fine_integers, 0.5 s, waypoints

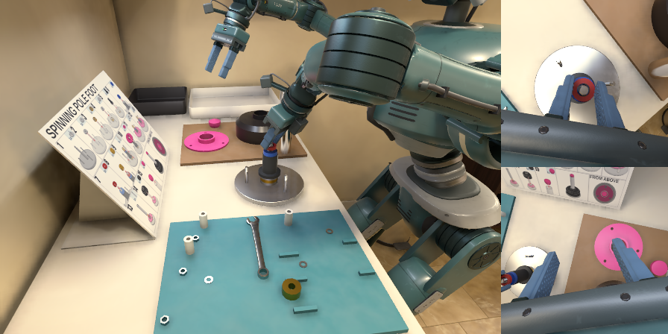R 476 -300 266, 46 21 -86, 42 -91 0, 71. L 358 -98 134, 32 -38 -87, -77 -63 -1, 28. Base. Camera 517 580 477, -14 -85 -52, -99 16 0
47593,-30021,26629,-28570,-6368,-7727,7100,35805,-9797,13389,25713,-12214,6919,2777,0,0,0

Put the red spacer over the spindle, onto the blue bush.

47588,-30027,26628,-28569,-6368,-7728,7100,35828,-9783,12672,25720,-12208,6917,47,-3,-2,0
